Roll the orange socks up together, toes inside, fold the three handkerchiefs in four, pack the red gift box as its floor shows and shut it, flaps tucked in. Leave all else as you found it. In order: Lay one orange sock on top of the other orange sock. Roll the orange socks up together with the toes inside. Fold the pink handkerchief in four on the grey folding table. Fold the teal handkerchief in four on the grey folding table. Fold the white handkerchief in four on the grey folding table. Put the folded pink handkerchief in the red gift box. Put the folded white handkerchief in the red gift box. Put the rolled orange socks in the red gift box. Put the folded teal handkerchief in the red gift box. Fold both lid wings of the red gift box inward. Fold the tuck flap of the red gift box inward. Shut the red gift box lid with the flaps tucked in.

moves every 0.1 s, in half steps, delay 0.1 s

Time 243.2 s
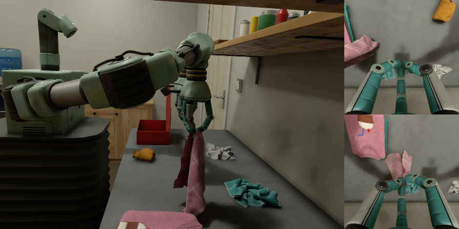C512 R515545422500600500545500589006t500501644i512510645m486509644e473507370 L511546469501600501445500584002t500509646i509496646m495495646e477506528

R499490516500526500500 L447540492503522474500t500518500i516491501m482489500
R498488519502528499500 L440546486504524471500m490494500
R499488521502530499500 L438550481506526471500i503498500m495498500
R499490521500532500500 L438552476505526469500t500501500m498500500
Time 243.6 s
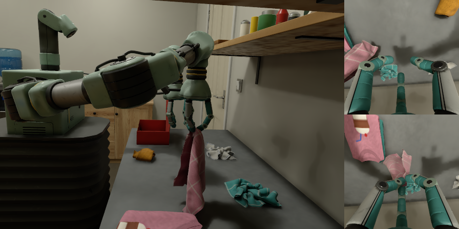C512 R515544424500600500555500583006t500501644i512510645m486509644e474507371 L505551468514599501454505589046t500531646i527485647m474483647e477512532

R499492521500532500500 L440552471508526470500m499501500
R498492523500532500500 L444552466510526469500m500501500
R498492523500532500500 L449550458511524471500t500499500
R497492521500530500500 L453548451511522471500m501501500
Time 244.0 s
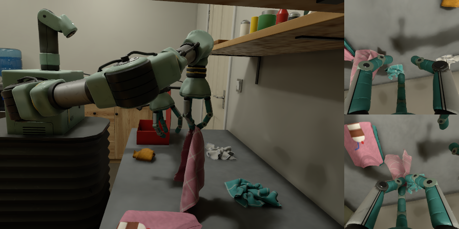C512 R515543427500600500567500574006t500501644i512510645m486509644e475507374 L497559464528596502466508594048t500532646i527485647m472483647e478517531

R497494521500528500500 L458544444510520473500
R499494521500526500500 L462540438509518476500
R498494519500524500500 L469534433509516478500
R498494519500522500500 L474532430508514479500
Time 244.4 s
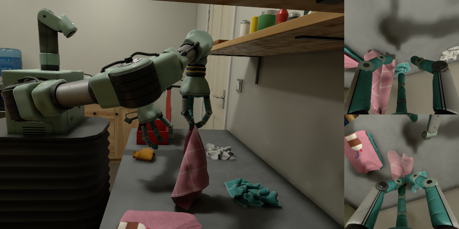C512 R515543430500600500579500561006t500501644i513510645m486509644e477508376 L490567455544590504480506598046t500531646i527485647m473484647e479519521

R497494517500518500500 L479528432507512481500
R496496515500516500500 L482524438506510484500
R497496512500512500500 L487518449506508489500
R498498510500510500500 L490512460505506491500
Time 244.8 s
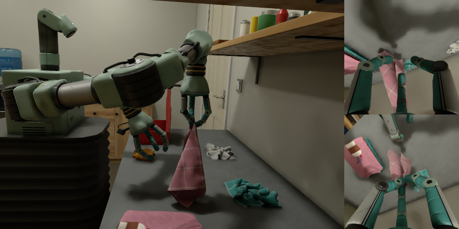C512 R515542432500600500585500552006t500501644i513510645m486509644e478508379 L487572444554584504487504599046t500531646i527485647m473484647e478519508

L493506475
hold
R497496504 L496498497499502498500
hold
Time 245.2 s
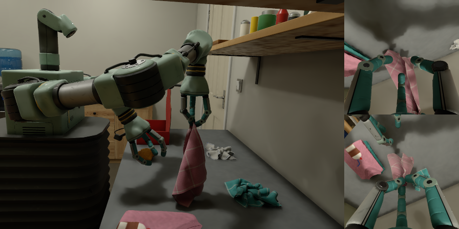C512 R515542433500600501587500549006t500501644i513510645m486509644e478508379 L486574439557582504490502599046t500531646i527485647m473484647e477519502

hold
hold
L498498501
hold
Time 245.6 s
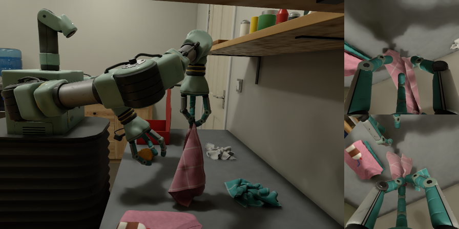C512 R515542433500600501587500548006t500501644i513510645m486509644e478508379 L486574439557582504490502599046t500531646i527485647m473484647e477519502

hold
hold
hold
hold
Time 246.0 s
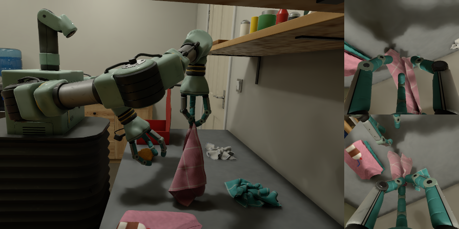C512 R515542433500600501587500549006t500501644i513510645m486509644e478508379 L486574439557582504490502600046t500531646i527485647m473484647e477519502

hold
hold
hold
hold
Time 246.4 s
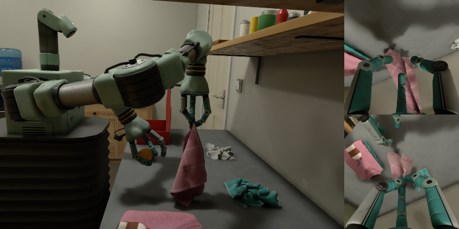C512 R515542433500600501587500549006t500501644i513510645m486509644e478508379 L486574439557582504490502600046t500531646i527485647m473484647e477519502

hold
hold
hold
hold
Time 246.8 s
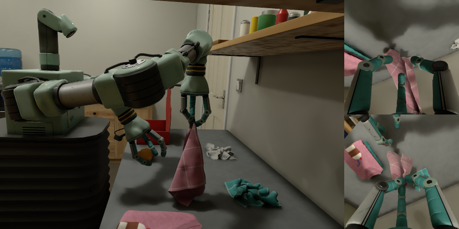C512 R515542433500600501587500549006t500501644i513510645m486509644e478508379 L486574439557582504490502600046t500531646i527485647m473484647e477519502

hold
hold
hold
hold
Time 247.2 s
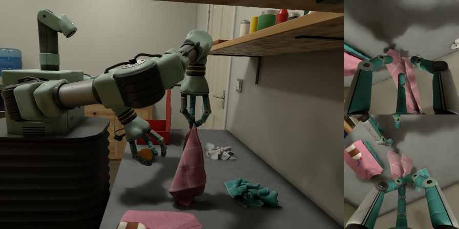C512 R515542433500600501587500549006t500501644i513510645m486509644e478508379 L486574439557582504490502600046t500531646i527485647m473484647e477519502

hold
hold
hold
L500502500t500496500i495502500m504503500
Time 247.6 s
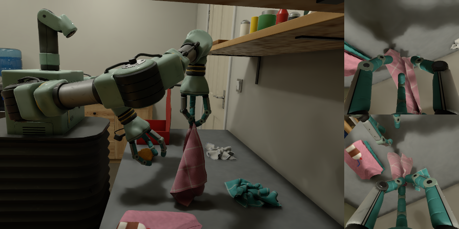C512 R515542433500600501587500549006t500501644i513510645m486509644e478508379 L486574439557582504490502600046t500531646i527485647m473484647e477519502

L505506497
L511512495497500499500t500496500
L517518494t500497499i495503498m505503498
L523522493495502498500t500499500i499500500m501500500
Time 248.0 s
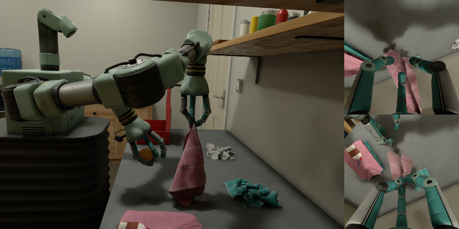C512 R515542433500600501587500549006t500501644i513510645m486509644e478508379 L487575438557582504490502599038t500527646i523487647m477487647e477520502

L529524491495502498500
L532526492495502498500
L534524493495502498500e502518510
L535524495e502516510
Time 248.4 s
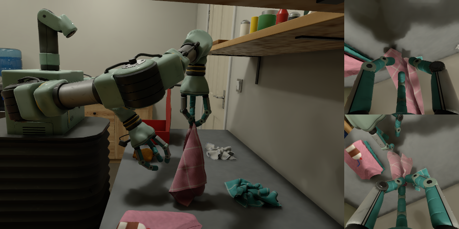C512 R515542433500600501587500549006t500501644i513510645m486509644e478508379 L491579437558582501491505599035t500526646i522487647m478487647e477524503

L537522498496500495500e502514510
L538522500497500495500e501512506
L538520502498500490500e502510504
L538518502499500489500e500504500
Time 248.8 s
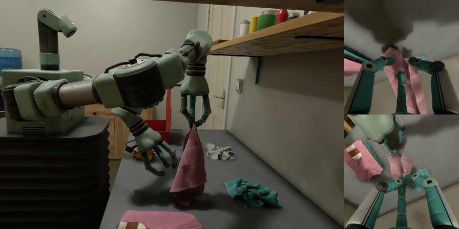C512 R515542433500600501587500549006t500501644i513510645m486509644e478508379 L497583436559581499491507599036t500526646i522487647m478487647e477526504

L539516504499500489500e500502500
L541514503500500491500e502506504
R496498502 L542512505e502510508
L541508507
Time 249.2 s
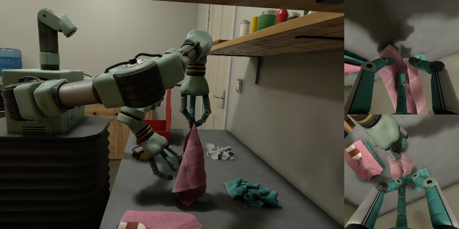C512 R515542433500600501587500549006t500501644i513510645m486509644e478508379 L503586436563578499492508599036t500526646i522487647m478487647e477526504

L536506510
L528502509
L521500508
L513498505
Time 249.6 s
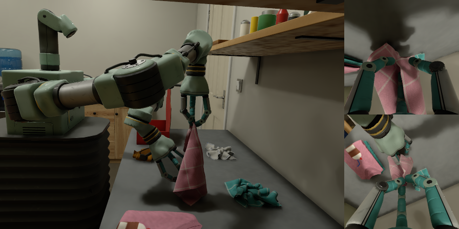C512 R515542433500600501587500548006t500501644i513510645m486509644e478508379 L510587437564577500492507599036t500526646i522487647m478487647e478527505

hold
hold
hold
hold
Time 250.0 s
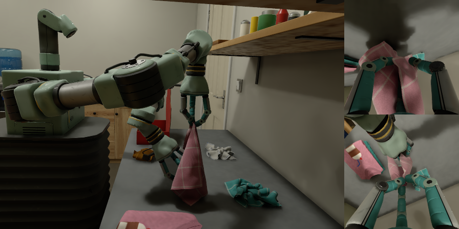C512 R515542433500600501587500549006t500501644i513510645m486509644e478508379 L512588437564577499492508599036t500526646i522487647m478487647e478528506

hold
hold
hold
hold
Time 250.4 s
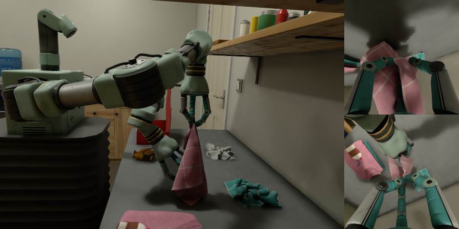C512 R515542433500600501587500549006t500501644i513510645m486509644e478508379 L512588437564577499492508599036t500526646i522487647m478487647e478528506

hold
hold
hold
hold
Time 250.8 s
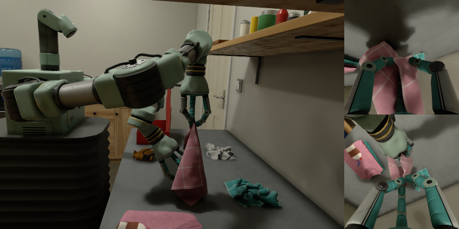C512 R515542433500600501587500549006t500501644i513510645m486509644e478508379 L512588437564577499492508599036t500526646i522487647m478487647e478528506

Lt500496500i496503500m504503500
L499498503499502498500
L500498504t500496500i495503500m505503500
L501498506t500496501i495503500m505503500
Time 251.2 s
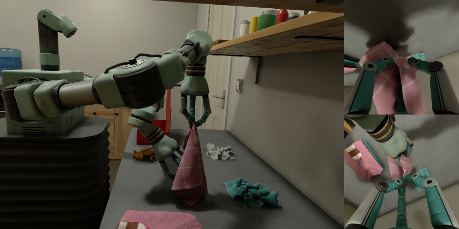C512 R515542433500600501587500549006t500501644i513510645m486509644e478508379 L512588437564577499492508599030t500523646i520489647m480489647e478528506

Lt500496501i495503500m505503500
Lt500495500i495503500m505503500
Lt500494500i495503500m505503500
Lt500494500i495503500m505503500
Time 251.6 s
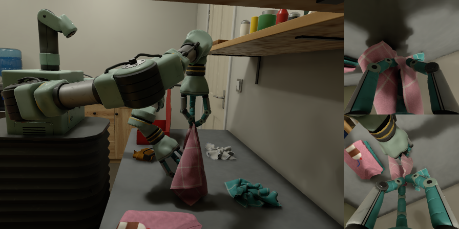C512 R515542433500600501587500549006t500501644i513510645m486509644e478508379 L513588438565576499493508599018t500518647i514492647m486492647e478528507

Lt500494500i495503500m505503500
Lt500494500i495503500m505503500
Lt500494499i495503499m505503499
Lt500494499i494503499m506503499
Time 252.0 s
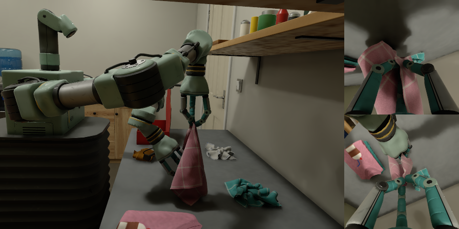C512 R515542433500600501587500549006t500501644i513510645m486509644e478508379 L513588438565576499493508599006t500512647i509495647m491495647e478528507

Lt500494499i494503499m506503499
Lt500498499i494504499m506504499
Lt500497498i497503498m503503498
Lt500489495i489507493m511508493
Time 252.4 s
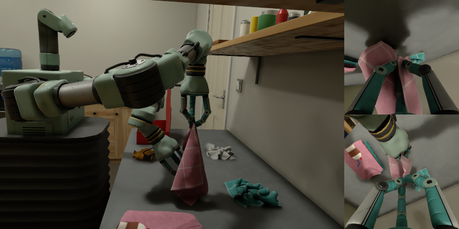C512 R515542433500600501587500549006t500501644i513510645m486509644e478508379 L513588438565576499493508599000t500510648i506496648m494495648e478528507

Lt500483491i482511487m518511487
Lt500479488i477514482m523514482
hold
Lt500480489
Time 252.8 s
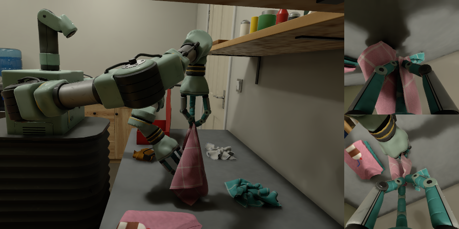C512 R515542433500600501587500549006t500501644i513510645m486509644e478508379 L513588438565576499493508599000t500509648i505496648m495496648e478528507

hold
hold
hold
hold
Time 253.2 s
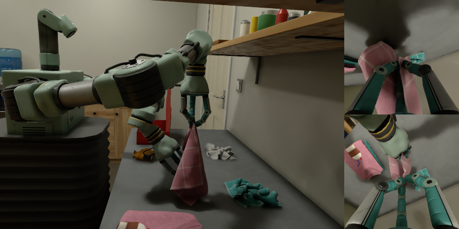C512 R515542433500600501587500549006t500501644i513510645m486509644e478508379 L513588438565576499493508599000t500509648i505496648m495495648e478528507

R498498501499498498500 L494492510499504503500
R497498499499496498500 L489488519499508507500
R496498497499492498500 L482484533499516512500
R498498496500488500500 L478480543501522515500
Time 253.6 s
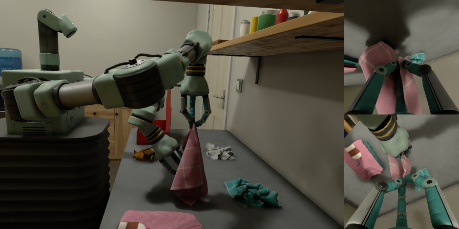C512 R515542433500600500587500549006t500501644i513510645m486509644e478508379 L512587438564577497494508600000t500509648i505496648m495495648e478528509

R497498495500484500500 L475474551502528519500
R498498492498484501500 L475470554505534520500
R499498489497482499500 L479466554508536521500
R499500489499482498500 L484464550511538519500
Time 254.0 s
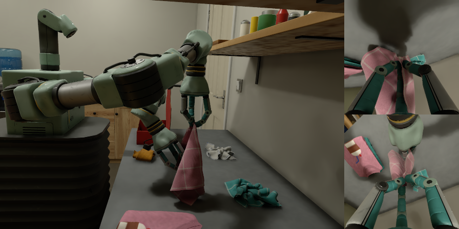C512 R515542432500600500583500555006t500501644i513510645m486509644e478508378 L509584445556583490507507600000t500509648i505496648m495495648e479526520

R498500490500484500500 L490464544514540520500
R497500488500484500500 L493464541517540518500
R497500488500484500500 L496462537518540516500
R497500488500484500500 L496462535518540516500
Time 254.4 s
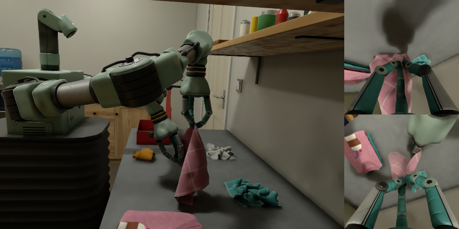C512 R516543431500600500579500562006t500501644i513510645m486509644e477508377 L507580451546588486524503597000t500509648i505496648m495495648e479522530

R498500490500484500500 L497462532518542516500
R498500490500486500500 L498460529518542516500
R498500490500486500500 L498458528518544514500
R495500489500486500500 L497456526518544514500
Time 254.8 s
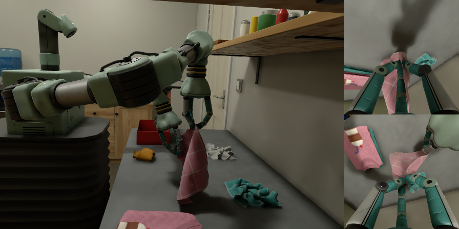C512 R516543428500600500572500569006t500501644i513510645m486509644e476507375 L506574457534593487547495588000t500509648i505496648m495495648e478516535

R495498489500484500500 L498454523515544513500
R495498489500486500500 L499452521516544515500
R497498488499486498500 L500448520516544515500
R497500488499486498500 L503446521516544515500
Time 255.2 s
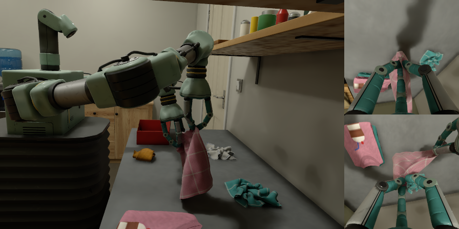C512 R515544426500600500567500574006t500501644i513510645m486509644e475507373 L506568461524596488567492574000t500509648i505496648m495496648e476509536

R496500486500484500500 L507442519514544516500
R494500487500484500500e499508494 L510438517514544516500
R494500487500484500500 L514434516514544516500
R494500487500486500500 L516432515513544514500
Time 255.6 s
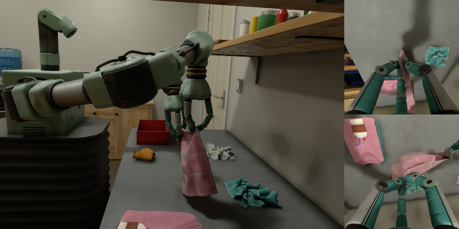C512 R515544424500600500560500580006t500501644i512510645m486509644e474507371 L507560464513599492583493556000t500509648i505496648m495496648e475502534

R494500487500486500500 L516434515511542515500
R492500488500488500500 L517438512510540513500
R494500492498490501500 L514446511508532512500
R495500494498492501500 L510456506506526508500
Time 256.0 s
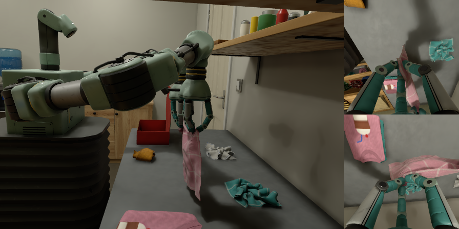C512 R515544422500600500555500583006t500501644i512510645m486509644e473508369 L509551465505600496592497538000t500509648i505496648m495496648e473494529

L504470505
hold
L499492503501504502500
hold
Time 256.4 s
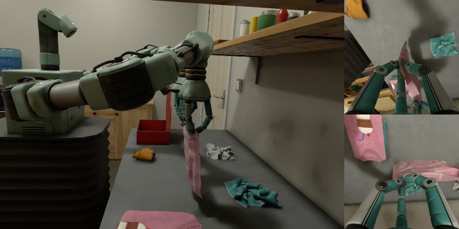C512 R514545421500600500551500586007t500501644i513510645m486509644e473508369 L511545466500600500597500525000t500509648i505496648m495495648e471490525

hold
L497498504
hold
hold
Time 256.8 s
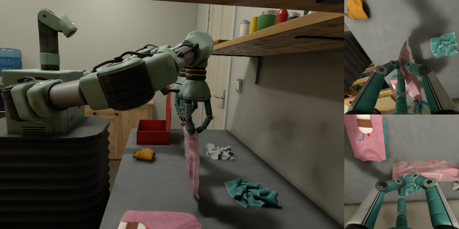C512 R514545421500600500551500586007t500501644i513510645m486509644e473508369 L511545466500600500597500524000t500509648i505496648m495495648e471490525

hold
hold
hold
hold
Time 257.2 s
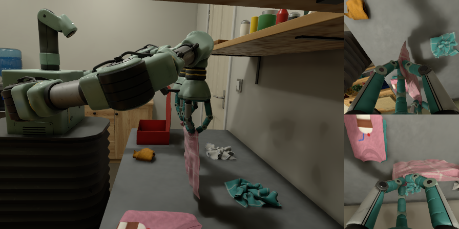C512 R514545421500600500551500586007t500501644i513510645m486509644e473508369 L511545466500600500597500524000t500509648i505496648m495495648e471490525

hold
hold
hold
hold
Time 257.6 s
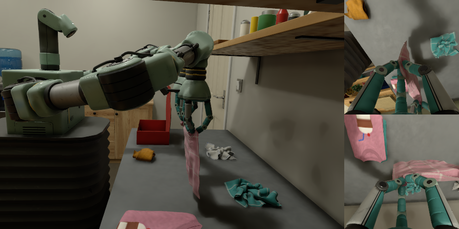C512 R514545421500600500551500586007t500501644i513510645m486509644e473508369 L511545466500600500597500524000t500509648i505496648m495495648e471490525

hold
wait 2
R495504503499498498500 L495504503
R490512502499496498500 L490514502
R486526502501494497500 L485526501
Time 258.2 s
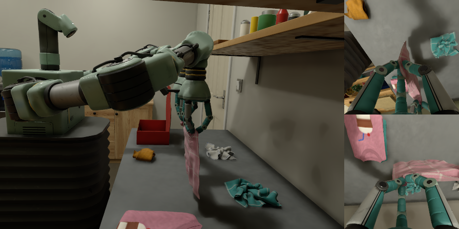C512 R514545421500600500551500586007t500501644i513510645m486509644e473508369 L511545466500600500597500524000t500509648i505496648m495495648e471490525

R481536502502494499500 L480536500
R475544503500494500500 L475544499501498497500
R469548504500494500500 L469550499
R463550502 L462552500
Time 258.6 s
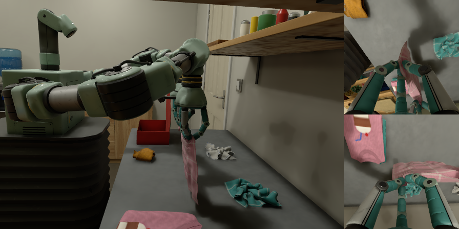C512 R512550421501600500549500587007t500501644i513510645m486509644e473512367 L509550466500600500597500524000t500509648i505496648m495495648e472493527

R458550500 L458550500500500500500
R453548500 L453548500
R451544499 L451546499
R448544498 L448544498
